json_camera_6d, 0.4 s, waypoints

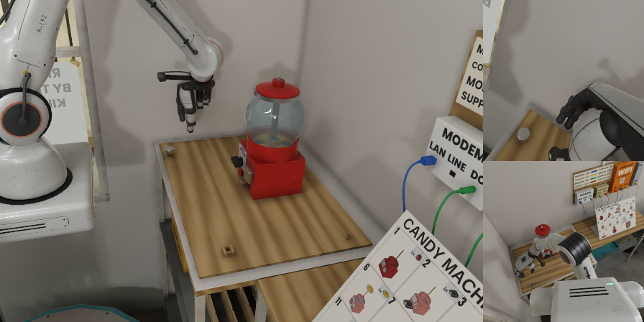R -167 -125 1324, -7 83 56, -28 -55 78, 47, tips 21 32 176, 34 100 178, 9 101 177, -14 58 94, -30 55 85. Base. Camera 701, 5 -86 -51
{"arm": {"position": [-0.167, -0.125, 1.324], "rotation": [-0.959, 0.100, -0.267, -0.276, -0.555, 0.785], "gripper": 0.047, "thumb": [0.021, 0.032, 0.176], "index": [0.034, 0.100, 0.178], "middle": [0.009, 0.101, 0.177], "ring": [-0.014, 0.058, 0.094], "little": [-0.030, 0.055, 0.085]}, "base": [0.000, 0.000, 0.000]}

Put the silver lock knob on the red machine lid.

{"arm": {"position": [-0.213, -0.082, 1.347], "rotation": [-0.889, 0.190, -0.418, -0.454, -0.501, 0.737], "gripper": 0.047, "thumb": [0.022, 0.032, 0.176], "index": [0.034, 0.100, 0.178], "middle": [0.009, 0.100, 0.177], "ring": [-0.014, 0.058, 0.093], "little": [-0.030, 0.055, 0.085]}, "base": [0.000, 0.000, 0.000]}
